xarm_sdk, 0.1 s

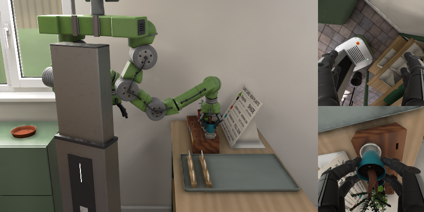R 377 -440 160, 30 8 -95, -26 96 0, 36, tips 19 -25 146, 18 27 147, -18 27 146, -18 -26 146. L 340 150 117, 0 0 -100, 87 -49 0, 126, tips 18 74 147, 18 -74 147, -18 -74 147, -18 74 147. Base. Camera -1218 -906 797, 86 41 -31, 43 -90 -1
right.set_servo_cartesian([377.0, -440.2, 160.2, -179.7, 18.3, -164.7])
right.set_gripper_position(242)
right.move_thumb(19.2, -25.3, 146.4)
right.move_index(18.4, 26.6, 146.6)
right.move_middle(-18.4, 27.0, 146.3)
right.move_ring(-18.4, -26.5, 146.0)
left.set_servo_cartesian([339.8, 149.6, 117.3, 179.9, 0.0, 60.7])
left.set_gripper_position(850)
left.move_thumb(18.4, 74.0, 146.6)
left.move_index(18.4, -74.0, 146.6)
left.move_middle(-18.4, -74.1, 146.5)
left.move_ring(-18.4, 74.1, 146.5)
base.move(0.0, 0.0, 0.0)

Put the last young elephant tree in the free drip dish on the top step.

right.set_servo_cartesian([379.7, -441.5, 142.6, -179.8, 19.1, -164.8])
right.set_gripper_position(141)
right.move_thumb(18.0, -13.0, 142.4)
right.move_index(18.4, 10.1, 141.4)
right.move_middle(-18.4, 10.8, 141.1)
right.move_ring(-18.4, -11.4, 141.9)
left.set_servo_cartesian([339.8, 149.7, 117.2, 180.0, 0.1, 60.7])
base.move(-0.2, 0.0, 0.0)
